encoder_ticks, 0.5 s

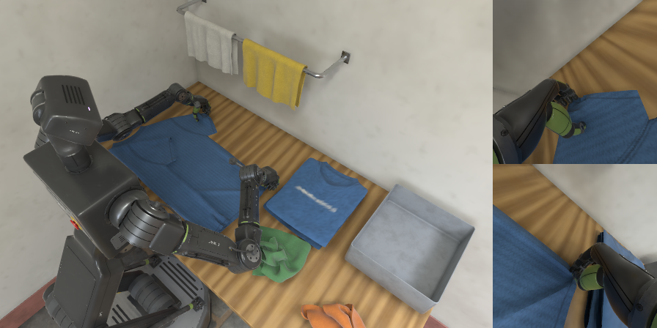R joints 36 36 -46 95 24 -67 43, 553 -199 816, 3 2 -100, 100 0 3, 0, tips 11 50 119, 18 56 125, 2 57 126, -13 50 122, -27 52 109. L joints 49 22 -26 53 29 -58 7, 675 294 821, 0 -1 -100, -100 0 0, 50, tips 14 -14 124, 21 -79 125, 4 -80 125, -12 -79 122, -27 -81 110. Torso joints 433. Base. Camera -109 -690 1924, 48 43 -76, 66 -75 0
2454,2455,1528,3134,2323,1282,2542,0,11,50,119,18,56,125,2,57,126,-13,50,122,-27,52,109,2600,2295,1758,2654,2383,1388,2128,50,14,-14,124,21,-79,125,4,-80,125,-12,-79,122,-27,-81,110,433,0,0,2048

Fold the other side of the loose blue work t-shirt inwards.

2454,2454,1527,3132,2323,1284,2541,0,19,73,106,20,36,116,4,46,120,-13,50,122,-27,52,109,2599,2291,1757,2641,2382,1400,2125,50,15,-14,124,21,-79,125,4,-80,125,-12,-80,122,-27,-82,109,433,0,0,2048
